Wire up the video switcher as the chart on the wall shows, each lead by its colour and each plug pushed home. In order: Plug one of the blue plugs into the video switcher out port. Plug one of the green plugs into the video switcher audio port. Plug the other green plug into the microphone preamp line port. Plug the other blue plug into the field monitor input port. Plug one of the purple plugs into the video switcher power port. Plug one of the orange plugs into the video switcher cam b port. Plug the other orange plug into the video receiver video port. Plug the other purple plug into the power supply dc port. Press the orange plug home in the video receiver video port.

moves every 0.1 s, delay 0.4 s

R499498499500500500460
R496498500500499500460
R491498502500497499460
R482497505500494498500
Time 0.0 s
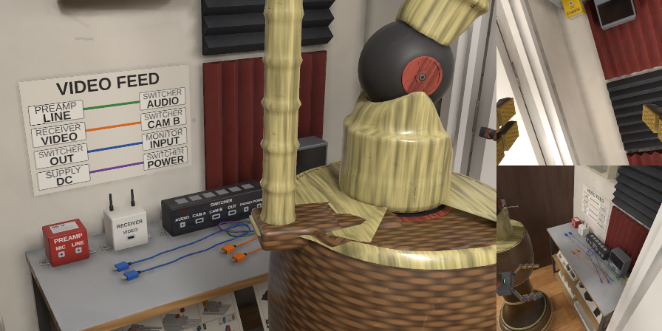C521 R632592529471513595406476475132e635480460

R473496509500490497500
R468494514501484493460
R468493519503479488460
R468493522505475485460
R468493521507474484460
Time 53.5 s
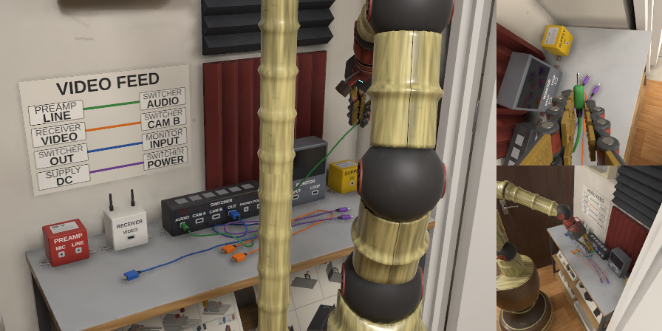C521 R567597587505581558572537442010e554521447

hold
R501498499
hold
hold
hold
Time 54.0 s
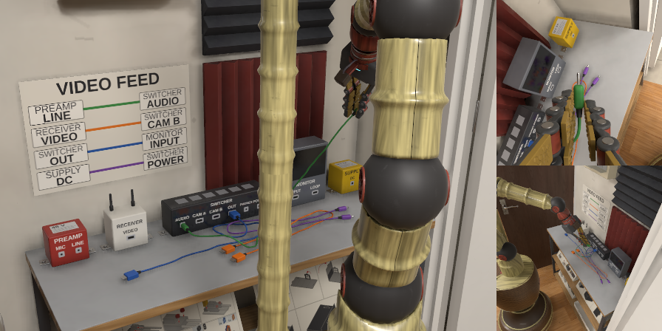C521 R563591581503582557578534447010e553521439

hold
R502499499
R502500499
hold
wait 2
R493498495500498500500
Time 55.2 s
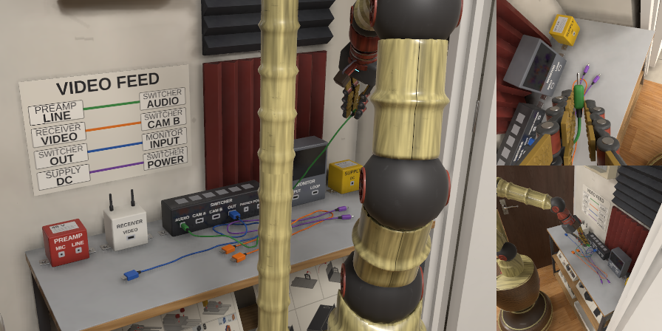C521 R561591580502582557579534448010e553521438

R446500472498486502500
R446500472498486502500
R446500473499486502500
R447500473499486502500
R447502473499486502500
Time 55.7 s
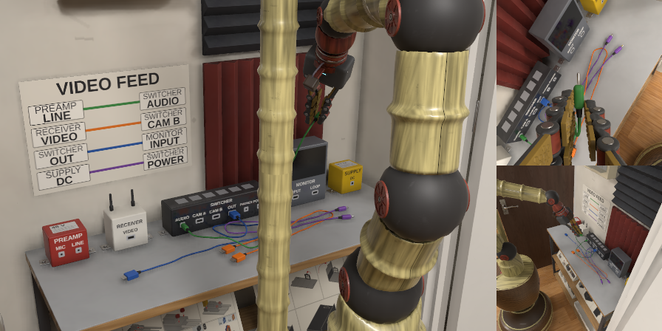C521 R536591568492584554588532464010e557522429

R446505474499486501500
R445509476499487500500
R445513477499487500500
R446517480499487500500
R447520482499487499500
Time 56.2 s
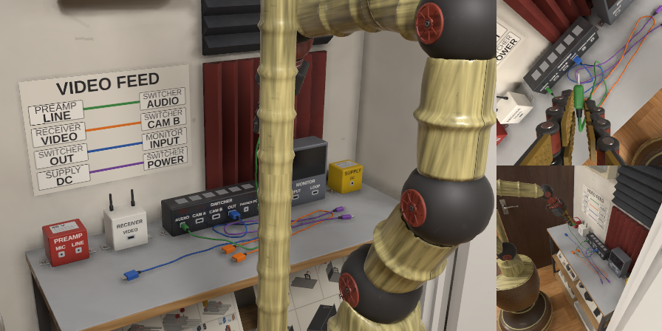C521 R507593554479584550594532486010e565523426

R448524484499488498500
R449528486499489497500
R451532489498489497500
R453535491498490497500
R455538494498490496500
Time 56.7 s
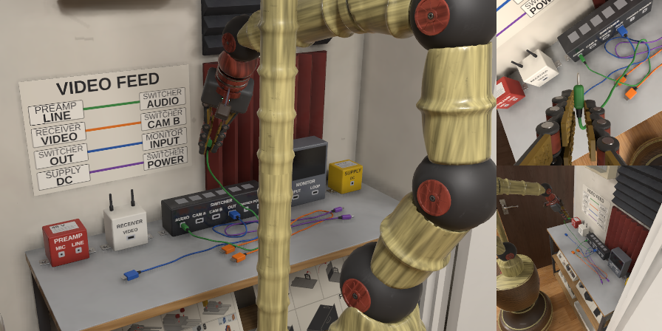C521 R477602544472586543596528507010e566522437

R457539496498491495500
R457540497497491495500
R457540497497491496500
R458541497497491496500
R458541498497491495500
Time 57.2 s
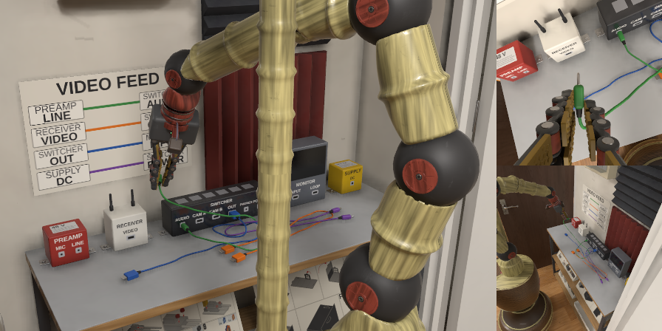C521 R451621541472589535595520524010e550522455

R459541499497491494500
R460542501497491494500
R463541503497492495500
R467538506497493495500
R473532508497494494500
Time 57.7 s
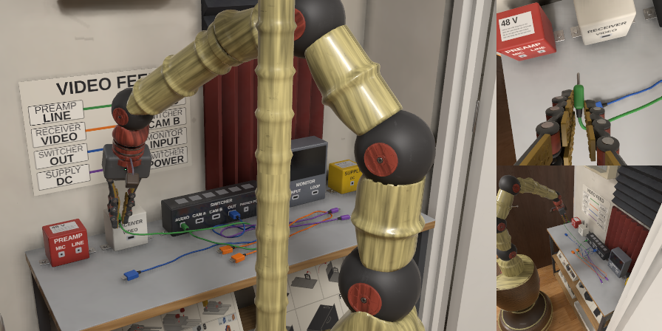C521 R428643540478594526592511538010e524529471

R480527509497496494500
R487519508498498496500
R493512507499499497500
R497504505500499498500
R500502502
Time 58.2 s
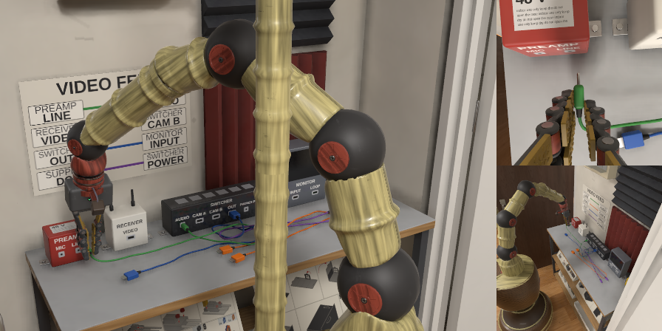C521 R410663544488598517587502549010e499543484

hold
hold
hold
hold
R500497501499499501500
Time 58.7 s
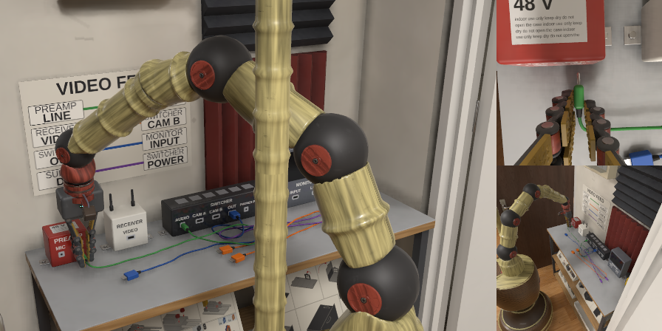C521 R406669547492598515586499551010e492550489

R498496502500497501500
R498496503500498501500
R498497503
R498498504
R498498504
R498498504
